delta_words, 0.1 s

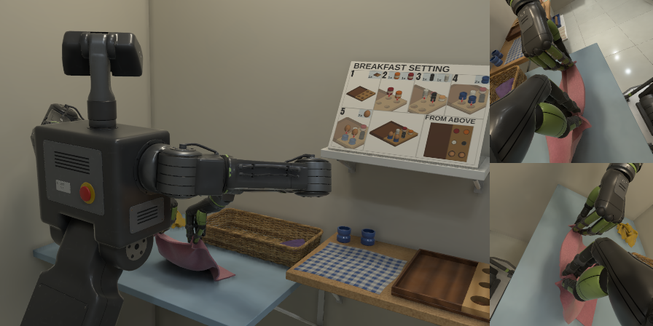R -142 549 1340, -15 98 -14, -73 -1 68, 0, tips 15 37 124, 21 52 126, 5 51 127, -13 47 121, -28 49 109. L -253 550 1417, -7 98 -20, -93 1 37, 0, tips 15 -35 125, 21 -51 126, 4 -48 126, -13 -47 122, -28 -49 110. Base. Camera 707, 1 23 97, 100 -2 0

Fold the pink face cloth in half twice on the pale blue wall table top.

R right 2 up 43 away 2 tipnear 3 tipleft 2t505535482i498479490m500487493r500500500l500501500 L right 2 up 43 away 2 tipnear 3 tipleft 1t505463482i498523489m501511494r500500500l500499500 B500500500
